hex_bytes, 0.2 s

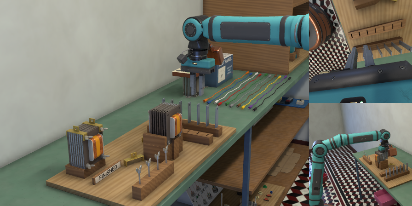R 140 447 1477, -1 100 -1, -86 0 51, 18. Base. Camera 653, -1 31 95, 100 3 0

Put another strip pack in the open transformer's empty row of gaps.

61E705953800800800D65800800800
